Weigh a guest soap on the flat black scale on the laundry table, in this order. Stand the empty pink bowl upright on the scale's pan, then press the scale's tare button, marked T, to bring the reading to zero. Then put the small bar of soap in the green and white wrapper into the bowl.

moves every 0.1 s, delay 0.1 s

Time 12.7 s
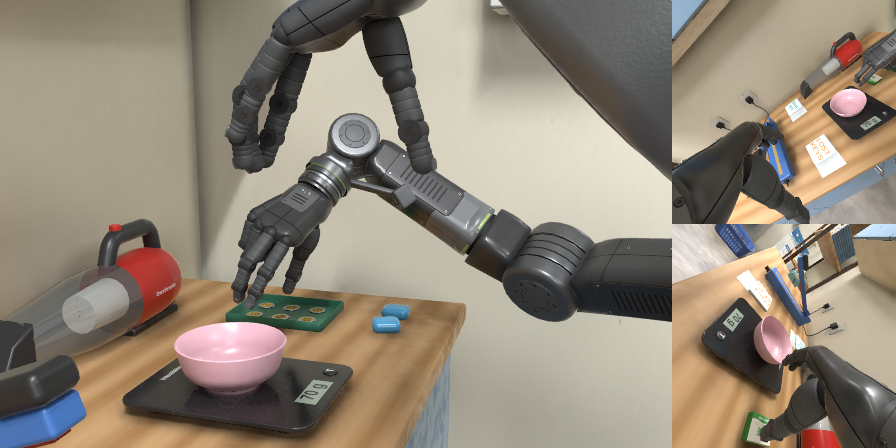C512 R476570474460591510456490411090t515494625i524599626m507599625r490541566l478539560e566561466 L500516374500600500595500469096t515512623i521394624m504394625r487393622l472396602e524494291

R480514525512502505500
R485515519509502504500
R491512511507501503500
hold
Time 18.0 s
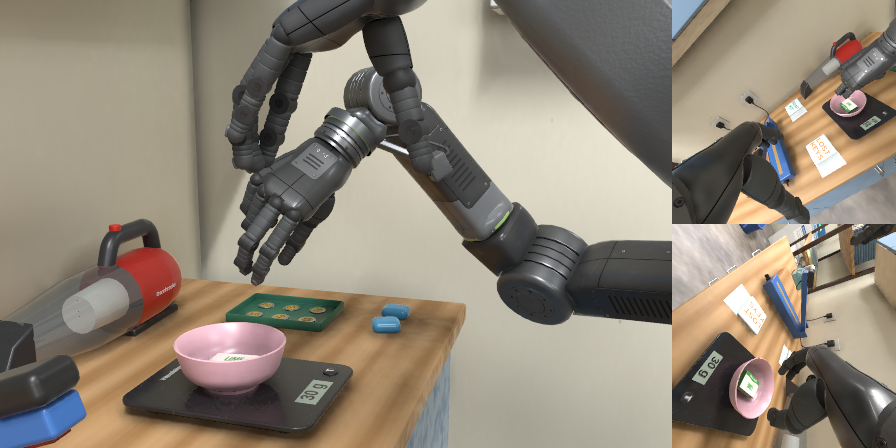C512 R484552443456587524453500412050t515515625i524579626m506579625r490540565l478540557e565563466 L500516374500600500595500469096t515512623i521394624m504394625r487393622l472396602e524495291

R520491504l501500501
R508496501l500500501
hold
hold
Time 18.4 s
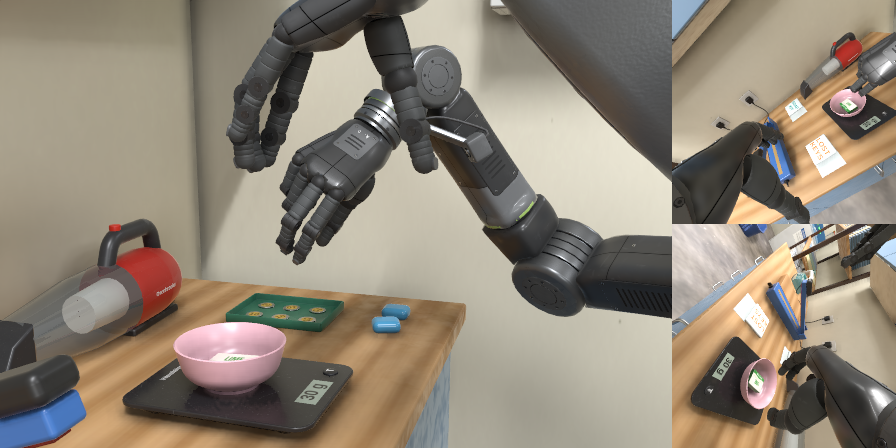C512 R493548445456587524453500412049t515515625i524579626m506579625r490540566l479539559e570562470 L500516374500600500595500469096t515512623i521394624m504394625r487393622l472396602e524495291

hold
hold
hold
hold
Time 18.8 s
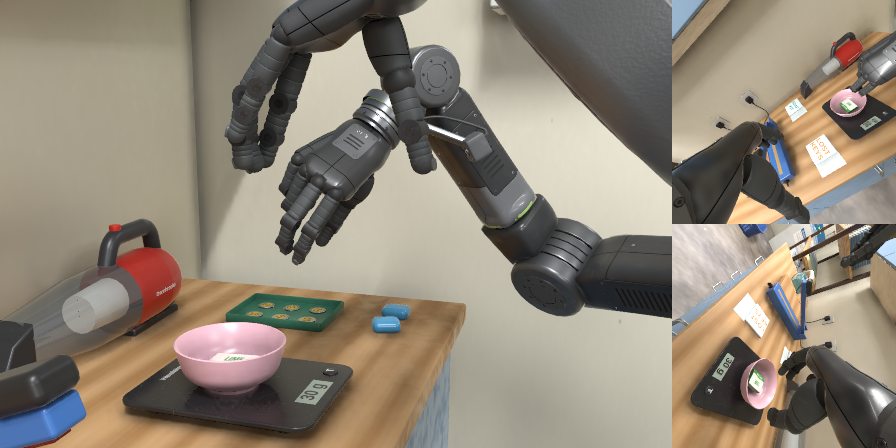C512 R493548445456587523453500412049t515515625i524579626m506579625r490540566l478539560e570562470 L500516374500600500595500469096t515512623i521394624m504394625r487393622l472396602e524495291

hold
hold
hold
hold
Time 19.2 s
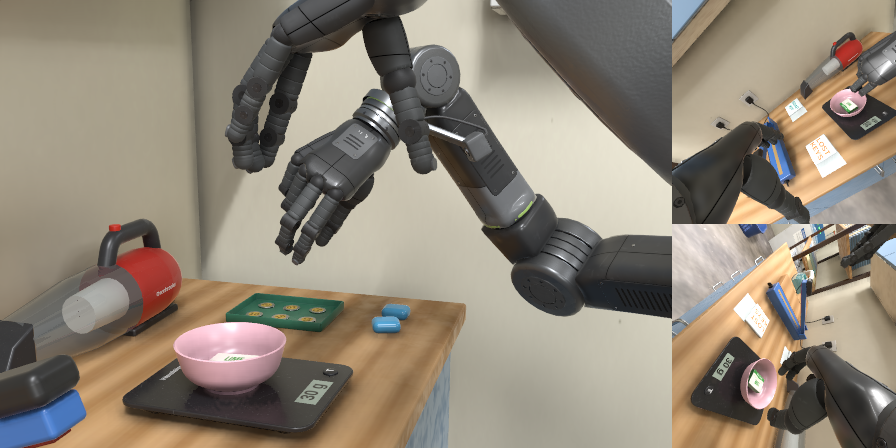C512 R492548445456587524453500412049t515515625i524579626m506579625r490540566l478539560e570562470 L500516374500600500595500469096t515512623i521394624m504394625r487393622l472396602e524495291

done
